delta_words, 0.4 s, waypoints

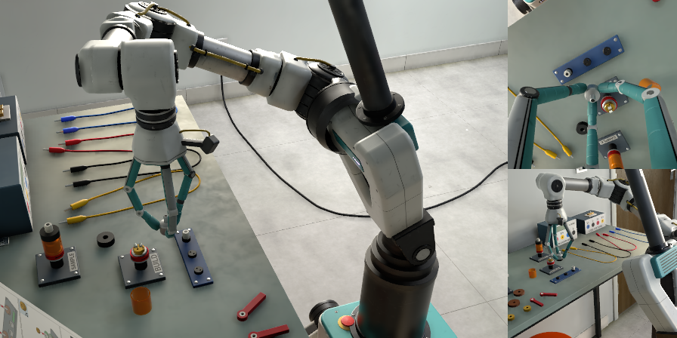R -143 688 816, 0 100 0, -63 0 -77, 20, tips 0 -16 199, 14 8 199, -15 8 199. Camera 766, 0 57 82, 100 0 0

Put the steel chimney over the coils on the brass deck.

R left 45 up 4 near 25 ccw 22 close 14t500504499i493497498m506496498
